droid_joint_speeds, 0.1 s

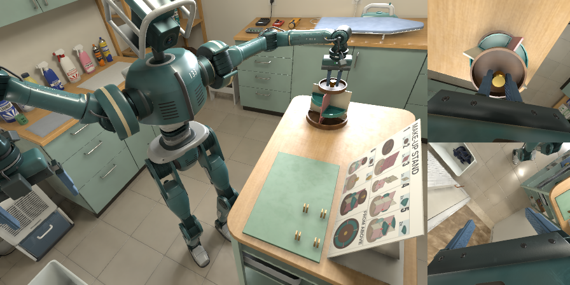R joints 13 134 -8 98 133 -92 1, 321 -467 1273, 0 0 -100, 0 100 0, 110. L joints 113 99 -105 82 -95 97 -78, 301 647 1059, 0 1 -100, -87 -50 0, 26. Torso joints 473. Base. Camera 822 -325 1667, -65 39 -65, 61 78 -14

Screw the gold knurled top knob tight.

[0.00, 0.00, 0.00, 0.01, 0.00, 0.01, 0.01, 0.00, 0.43, 0.03, -0.36, 0.00, -0.08, 0.04, -2.09, 1.00, 0.004, 0.000, 0.000, 0.00]
